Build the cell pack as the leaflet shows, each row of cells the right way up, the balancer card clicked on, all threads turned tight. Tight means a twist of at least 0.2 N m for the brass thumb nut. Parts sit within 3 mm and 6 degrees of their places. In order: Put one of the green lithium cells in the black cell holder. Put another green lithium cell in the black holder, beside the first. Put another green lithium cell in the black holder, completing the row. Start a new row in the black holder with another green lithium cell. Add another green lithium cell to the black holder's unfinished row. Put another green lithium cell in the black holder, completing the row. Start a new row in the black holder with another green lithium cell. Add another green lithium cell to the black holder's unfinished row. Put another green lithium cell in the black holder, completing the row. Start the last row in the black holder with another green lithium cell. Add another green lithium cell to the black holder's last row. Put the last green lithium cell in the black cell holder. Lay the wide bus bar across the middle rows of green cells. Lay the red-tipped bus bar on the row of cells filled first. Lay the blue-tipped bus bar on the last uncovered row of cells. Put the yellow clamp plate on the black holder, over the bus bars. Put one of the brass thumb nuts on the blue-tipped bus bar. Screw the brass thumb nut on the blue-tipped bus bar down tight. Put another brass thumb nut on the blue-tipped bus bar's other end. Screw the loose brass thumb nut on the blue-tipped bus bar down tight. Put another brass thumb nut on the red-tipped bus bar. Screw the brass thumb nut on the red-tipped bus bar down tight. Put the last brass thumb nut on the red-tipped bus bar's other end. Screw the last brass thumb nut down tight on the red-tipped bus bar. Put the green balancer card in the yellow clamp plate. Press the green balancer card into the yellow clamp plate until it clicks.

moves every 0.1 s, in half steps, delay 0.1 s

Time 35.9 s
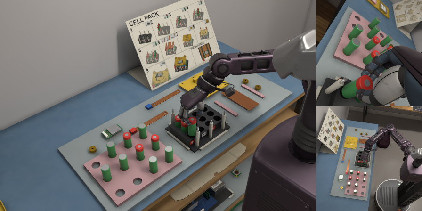C540 R520688445500600499407499464019t513523605i521554606m506554605r492535547l482535543e607641451

hold
R500500496
R500502496503502499500
R499506497
R499508497
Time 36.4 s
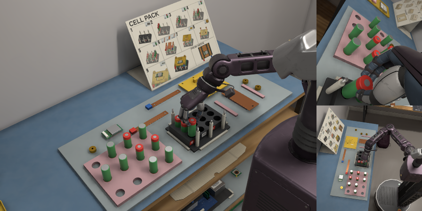C540 R520689445500600501406500465019t513523605i521554606m506554605r492535547l482535543e607641451

R497512496e500500500
R499512497e500498500
R499512497
R499512497
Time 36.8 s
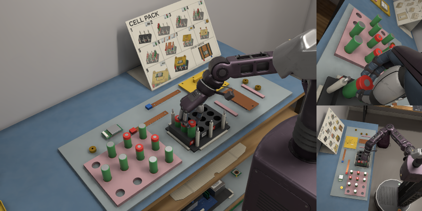C540 R520691444500600501406500465019t513523605i521554606m506554605r492535547l482535543e606641451

R499512497
R499510497
R499510497
R499510497
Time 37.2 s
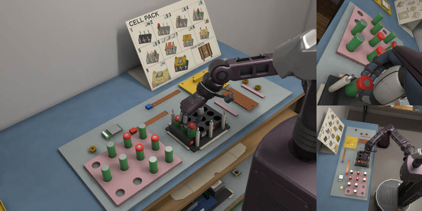C540 R520694444500600501406500465019t513523605i521554606m506554605r492535547l482535543e606642451

R499512497
R501512498
R501512498
R499510497
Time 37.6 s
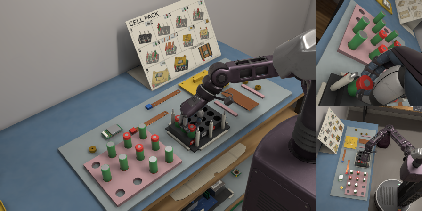C540 R520696444500600501406500465019t513523605i521554606m506554605r492535547l482535543e606643451

hold
hold
R499498497
hold
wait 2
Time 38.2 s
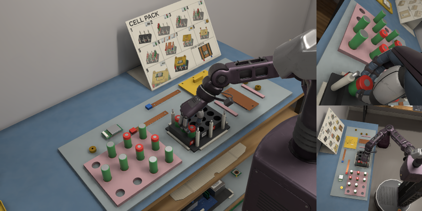C540 R520697444500600501406500465019t513522605i521554606m506554605r492535547l482535543e606644451

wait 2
Rt500508498i499495499m500497499
Rt501500500i500499500m500499500
Rt500498500i500502500m500502500
Rt500496500i500504500m500504500
Rt500494500i500509500m500508500r500500501l500500501
Rt500494500i499508500m500508500l501498502
